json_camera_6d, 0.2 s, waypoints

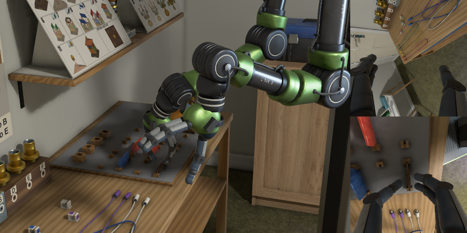R -47 126 1658, 6 93 35, 95 6 -31, 22, tips 0 -20 146, 12 19 147, -12 19 147. L -13 97 1156, -63 78 -2, 64 54 55, 126, tips 0 75 145, 12 -74 147, -12 -74 147. Base. Camera 790, 0 -93 -37
{"right": {"position": [-0.047, 0.126, 1.658], "rotation": [0.313, -0.353, 0.882, 0.948, 0.060, -0.313], "gripper": 0.022, "thumb": [0.000, -0.020, 0.146], "index": [0.012, 0.019, 0.147], "middle": [-0.012, 0.019, 0.147]}, "left": {"position": [-0.013, 0.097, 1.156], "rotation": [-0.438, -0.333, 0.835, 0.640, 0.537, 0.550], "gripper": 0.126, "thumb": [0.000, 0.075, 0.145], "index": [0.012, -0.074, 0.147], "middle": [-0.012, -0.074, 0.147]}, "base": [0.000, 0.000, 0.000]}

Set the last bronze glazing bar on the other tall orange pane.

{"right": {"position": [-0.047, 0.141, 1.664], "rotation": [0.314, -0.352, 0.882, 0.948, 0.060, -0.314], "gripper": 0.017, "thumb": [0.000, -0.015, 0.146], "index": [0.012, 0.014, 0.147], "middle": [-0.012, 0.014, 0.147]}, "left": {"position": [-0.013, 0.097, 1.156], "rotation": [-0.437, -0.332, 0.836, 0.640, 0.538, 0.549], "gripper": 0.126, "thumb": [0.000, 0.075, 0.145], "index": [0.012, -0.074, 0.147], "middle": [-0.012, -0.074, 0.147]}, "base": [0.000, 0.000, 0.000]}
